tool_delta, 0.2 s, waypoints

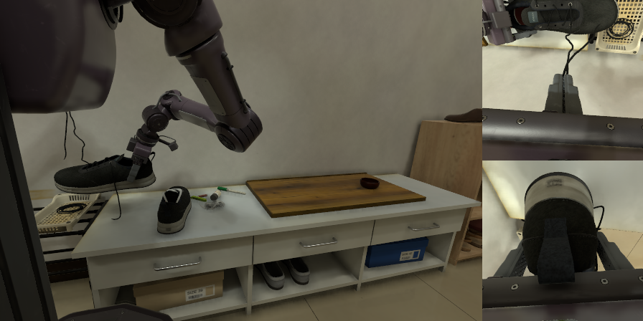R -365 240 752, -47 88 12, 25 26 -93, 81. L -536 6 707, 24 89 40, -96 27 -2, 1. Base. Camera 808, 1 25 97, 100 -2 0

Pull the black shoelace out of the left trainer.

R499500499500499500490 L500500500500500500499 B500500500
